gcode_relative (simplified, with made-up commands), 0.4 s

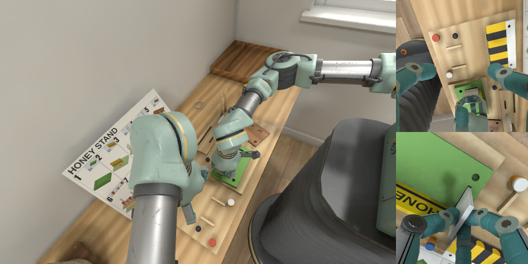R 451 95 115, 7 -4 -100, -3 100 -4, 2, tips 0 -11 147, 6 5 144, -5 5 145. L 459 274 290, 0 0 -100, 96 29 0, 70, tips 0 43 147, 37 -21 147, -37 -21 147. Base. Camera 328 350 728, 39 -46 -80, -84 -54 -10

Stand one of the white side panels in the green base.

T1 G91 G1 X-0.9 Y0.0 Z-5.4 A0.0 B0.0 C0.0 S3.3
T2 G91 G1 X0.0 Y0.0 Z0.0 A0.0 B0.0 C0.0 S70.0
